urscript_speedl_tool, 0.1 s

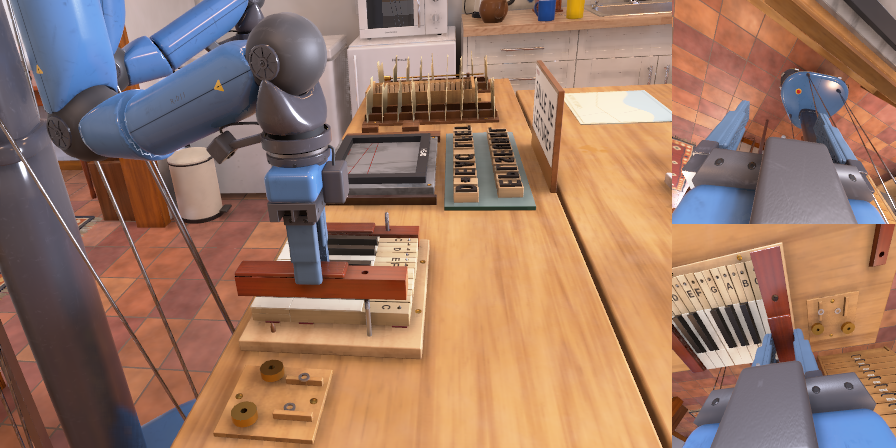R -53 305 544, 0 100 0, -18 0 -98, 29. L -186 284 1236, 0 100 0, 17 0 -99, 94. Base. Camera 1294, -4 43 90, 100 9 0

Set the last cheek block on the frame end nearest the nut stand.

speedl(in_tool([0.000, 0.000, 0.023, 0.00, 0.00, 0.00]), a=5) # right
rq_move(199) # right
speedl(in_tool([0.000, 0.000, 0.000, 0.00, 0.00, 0.00]), a=5) # left
rq_move(0) # left
set_base([0.000, 0.000, 0.00])
